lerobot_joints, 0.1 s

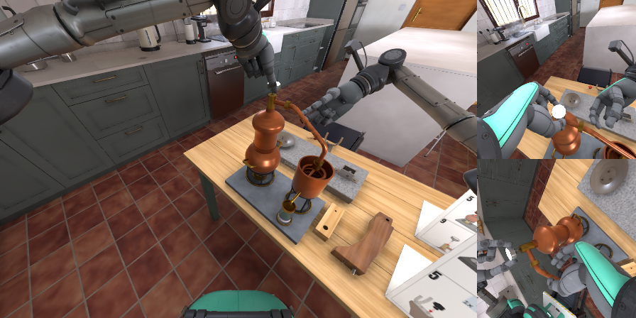R joints 81 45 -58 61 129 -101 62, 524 -186 1080, -60 80 0, 39 30 -87, 28, tips 15 25 124, 23 68 125, 6 68 125, -10 40 66, -22 39 60. L joints 114 23 -87 90 77 -63 81, 565 -89 1133, 0 -46 -89, -100 3 -2, 17, tips 15 -26 124, 15 -69 125, 7 -45 63, -10 -43 56, -22 -42 51. Torso joints 237. Base. Head 0 38. Camera 144 0 1290, 70 0 -72, 0 -100 0
{"right_j1.pos": 81.2, "right_j2.pos": 45.4, "right_j3.pos": -57.6, "right_j4.pos": 61.1, "right_j5.pos": 129.5, "right_j6.pos": -101.4, "right_j7.pos": 61.7, "right_grip.pos": 29, "right_thumb_x.pos": 14.7, "right_thumb_y.pos": 25.2, "right_thumb_z.pos": 124.5, "right_index_x.pos": 23.2, "right_index_y.pos": 67.7, "right_index_z.pos": 125.4, "right_middle_x.pos": 6.5, "right_middle_y.pos": 67.9, "right_middle_z.pos": 125.3, "right_ring_x.pos": -9.8, "right_ring_y.pos": 40.2, "right_ring_z.pos": 66.2, "right_little_x.pos": -21.7, "right_little_y.pos": 38.7, "right_little_z.pos": 59.8, "left_j1.pos": 114.0, "left_j2.pos": 22.6, "left_j3.pos": -86.6, "left_j4.pos": 89.6, "left_j5.pos": 76.9, "left_j6.pos": -63.4, "left_j7.pos": 80.7, "left_grip.pos": 17, "left_thumb_x.pos": 15.1, "left_thumb_y.pos": -25.6, "left_thumb_z.pos": 124.0, "left_index_x.pos": 15.2, "left_index_y.pos": -68.9, "left_index_z.pos": 125.0, "left_middle_x.pos": 6.7, "left_middle_y.pos": -45.4, "left_middle_z.pos": 62.7, "left_ring_x.pos": -10.4, "left_ring_y.pos": -43.3, "left_ring_z.pos": 55.5, "left_little_x.pos": -21.9, "left_little_y.pos": -41.8, "left_little_z.pos": 50.6, "t1.pos": 237.0, "forward.pos": 0.0, "left.pos": 0.0, "turn_left.pos": 0.0, "pan.pos": -0.1, "tilt.pos": 38.0}

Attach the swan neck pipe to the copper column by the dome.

{"right_j1.pos": 81.2, "right_j2.pos": 45.4, "right_j3.pos": -57.6, "right_j4.pos": 61.1, "right_j5.pos": 129.5, "right_j6.pos": -101.4, "right_j7.pos": 61.7, "right_grip.pos": 28, "right_thumb_x.pos": 14.9, "right_thumb_y.pos": 25.4, "right_thumb_z.pos": 124.6, "right_index_x.pos": 23.2, "right_index_y.pos": 67.1, "right_index_z.pos": 125.4, "right_middle_x.pos": 6.4, "right_middle_y.pos": 68.0, "right_middle_z.pos": 125.2, "right_ring_x.pos": -9.8, "right_ring_y.pos": 40.3, "right_ring_z.pos": 65.8, "right_little_x.pos": -21.5, "right_little_y.pos": 38.6, "right_little_z.pos": 59.8, "left_j1.pos": 113.7, "left_j2.pos": 22.6, "left_j3.pos": -86.8, "left_j4.pos": 89.8, "left_j5.pos": 76.5, "left_j6.pos": -63.1, "left_j7.pos": 80.9, "left_grip.pos": 1, "left_thumb_x.pos": 15.7, "left_thumb_y.pos": -38.4, "left_thumb_z.pos": 120.7, "left_index_x.pos": 17.1, "left_index_y.pos": -57.4, "left_index_z.pos": 122.3, "left_middle_x.pos": 6.8, "left_middle_y.pos": -45.0, "left_middle_z.pos": 62.7, "left_ring_x.pos": -10.1, "left_ring_y.pos": -42.7, "left_ring_z.pos": 55.5, "left_little_x.pos": -21.4, "left_little_y.pos": -41.3, "left_little_z.pos": 51.5, "t1.pos": 237.0, "forward.pos": 0.0, "left.pos": -0.1, "turn_left.pos": 0.0, "pan.pos": -0.1, "tilt.pos": 38.0}
